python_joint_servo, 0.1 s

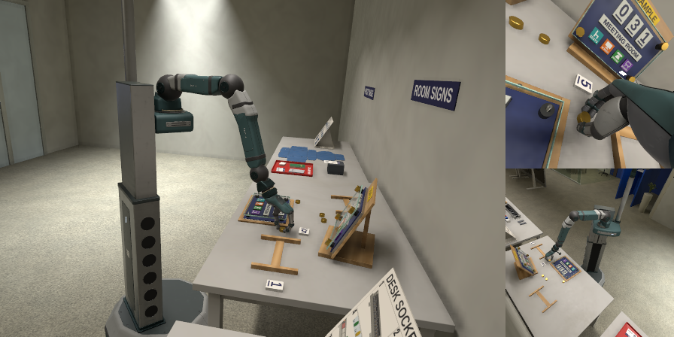R joints 67 79 82 -18 0, 312 -549 15, 0 0 -100, 39 -92 0, 19, tips 15 29 125, 24 63 126, 6 62 125. Torso joints 887. Base. Camera -488 -1464 606, 55 79 -28, 83 -56 5
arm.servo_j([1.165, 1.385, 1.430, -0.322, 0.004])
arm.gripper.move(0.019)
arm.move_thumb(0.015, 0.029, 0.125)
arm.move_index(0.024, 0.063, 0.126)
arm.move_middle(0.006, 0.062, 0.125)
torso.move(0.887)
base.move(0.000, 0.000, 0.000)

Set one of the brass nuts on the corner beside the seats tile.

arm.servo_j([1.162, 1.324, 1.488, -0.319, 0.006])
arm.gripper.move(0.003)
arm.move_thumb(0.016, 0.040, 0.122)
arm.move_index(0.023, 0.057, 0.124)
arm.move_middle(0.006, 0.057, 0.123)
